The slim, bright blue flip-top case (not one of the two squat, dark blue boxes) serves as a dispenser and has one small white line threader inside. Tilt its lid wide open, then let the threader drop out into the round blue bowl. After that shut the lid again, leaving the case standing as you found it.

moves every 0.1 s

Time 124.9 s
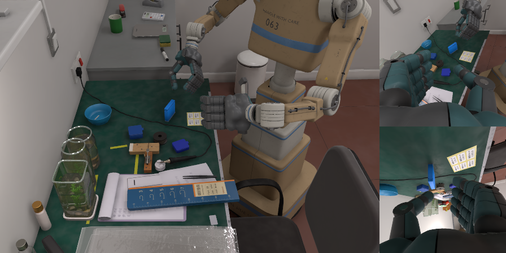C541 R492735595478570432592492462046t500462681i543534683m514534683r486534683l457534683e539700715 L522704508438544566579529555056t500543680i543461683m514461683r486461683l457461683e623698516

done
